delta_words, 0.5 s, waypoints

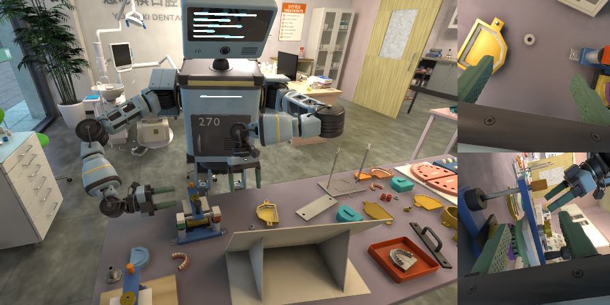R -200 568 681, 96 -1 29, -1 -100 0, 58. L 76 529 693, 12 91 -40, -96 0 -28, 92. Base. Camera 678, 1 48 88, 100 -2 0

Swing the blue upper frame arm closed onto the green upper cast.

R left 65 up 18 near 27 tipaway 0 open 1 L right 0 tipaway 0 B500500500
